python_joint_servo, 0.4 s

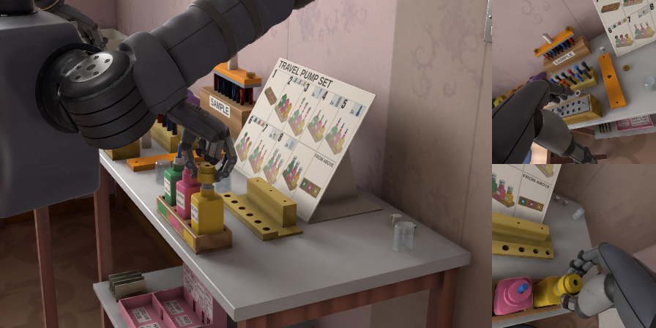R joints 118 11 -114 134 -91 94 -15, 352 -89 963, 0 0 -100, 66 -75 0, 27, tips 16 25 124, 24 67 125, 6 66 125, -10 42 56, -22 42 51. L joints 1 73 34 130 77 -96 29, 397 395 1080, 0 0 -100, -100 0 0, 96, tips 15 12 123, 21 -106 124, 4 -106 125, -13 -107 122, -28 -104 102. Torso joints 671. Base. Camera -428 -1013 1413, 65 68 -34, 73 -68 1
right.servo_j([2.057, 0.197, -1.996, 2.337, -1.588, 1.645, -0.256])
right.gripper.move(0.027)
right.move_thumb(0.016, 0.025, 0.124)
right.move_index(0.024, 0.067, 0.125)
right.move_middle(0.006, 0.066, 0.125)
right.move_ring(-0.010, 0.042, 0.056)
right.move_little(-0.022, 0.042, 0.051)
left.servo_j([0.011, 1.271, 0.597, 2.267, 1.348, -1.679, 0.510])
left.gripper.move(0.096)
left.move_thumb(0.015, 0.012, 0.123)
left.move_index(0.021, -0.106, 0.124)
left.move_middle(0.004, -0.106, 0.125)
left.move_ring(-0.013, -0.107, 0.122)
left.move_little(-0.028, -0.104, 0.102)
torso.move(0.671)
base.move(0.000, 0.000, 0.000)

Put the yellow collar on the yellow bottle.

right.servo_j([2.040, 0.188, -2.013, 2.336, -1.611, 1.638, -0.241])
right.gripper.move(0.012)
right.move_thumb(0.017, 0.044, 0.119)
right.move_index(0.023, 0.057, 0.122)
right.move_middle(0.006, 0.056, 0.121)
right.move_little(-0.021, 0.042, 0.051)
left.servo_j([0.011, 1.272, 0.596, 2.266, 1.348, -1.678, 0.510])
